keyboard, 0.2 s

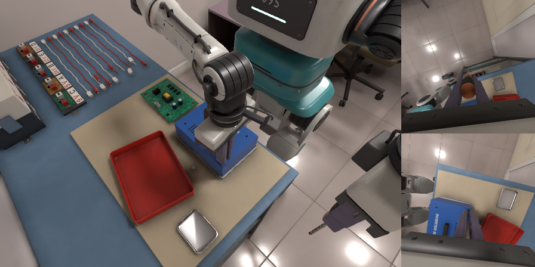R 32 496 274, 1 100 2, -68 2 -73, 8. L 195 361 95, 0 100 0, -85 0 -53, 29. Base. Camera 614, -4 82 57, 100 5 0

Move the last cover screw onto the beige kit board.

R> a19 f28 s24 e3 x8 L> x29
